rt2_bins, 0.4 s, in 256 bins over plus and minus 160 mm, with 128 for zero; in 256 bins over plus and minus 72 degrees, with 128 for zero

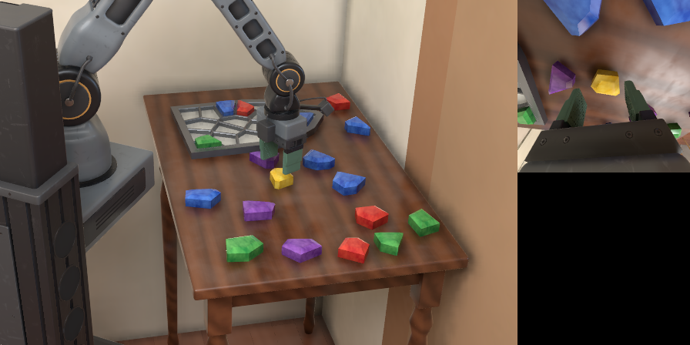R 297 -326 832, 1 -1 -100, -51 -86 0, 62. Base. Camera -1126 -833 1680, 81 31 -50, 38 -93 3

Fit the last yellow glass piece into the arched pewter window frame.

0 125 127 125 128 128 126 87 128 128 128
